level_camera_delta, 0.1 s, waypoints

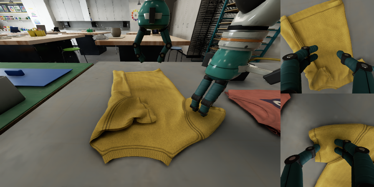R 183 179 197, -2 100 -2, -83 -3 -56, 34, tips 0 -26 145, 12 25 146, -12 25 147. L 39 88 353, 1 100 7, 98 0 -22, 45, tips 0 32 146, 12 -30 147, -12 -31 146. Base. Head 0 35. Camera 198, 0 57 82, 100 0 0

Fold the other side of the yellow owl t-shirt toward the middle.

R500503499500500500501t500499500i500500500m500500500 L499501500500498500501t500500500i500500500m500500500 B500500500 E503501
